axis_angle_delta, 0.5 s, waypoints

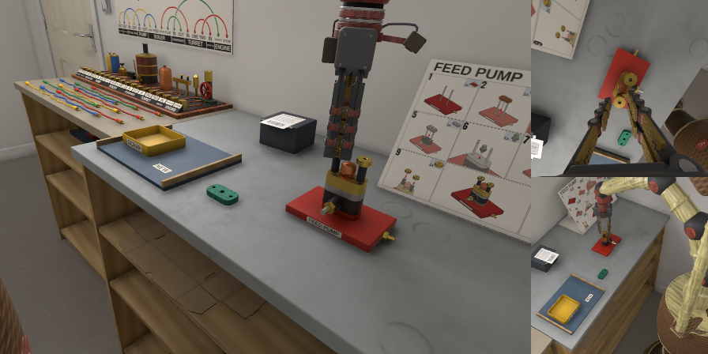R 682 68 1004, 0 0 -100, -68 -73 0, 32. Camera 312 -327 1194, 45 77 -45, 88 -48 6

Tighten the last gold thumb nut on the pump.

position: 0.0 0.0 0.0; rotation: -0.01 0.01 1.00 25.6; gripper: 1.2
